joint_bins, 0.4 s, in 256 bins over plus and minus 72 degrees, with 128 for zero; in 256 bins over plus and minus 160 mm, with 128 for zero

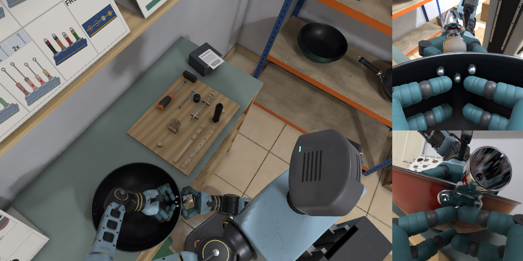R joints -28 -7 -40 90 132 -33 -82, 291 189 50, 56 80 22, 75 -60 29, 0, tips 19 -7 109, 19 8 109, -19 0 108, -19 -8 121. L joints 79 75 -114 109 -41 66 152, 290 196 52, -40 -73 -55, -84 53 -9, 11, tips 19 14 109, 19 -14 108, -19 -14 109, -19 14 109. Torso joints 726. Base. Camera 105 348 1090, 32 -34 -88, -60 -80 9

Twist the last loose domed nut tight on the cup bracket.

128 128 128 128 128 128 128 0 128 128 128 128 128 128 128 128 128 128 128 128 131 127 125 127 129 130 134 26 128 128 128 128 128 128 128 128 128 128 128 128 128 128 128 128
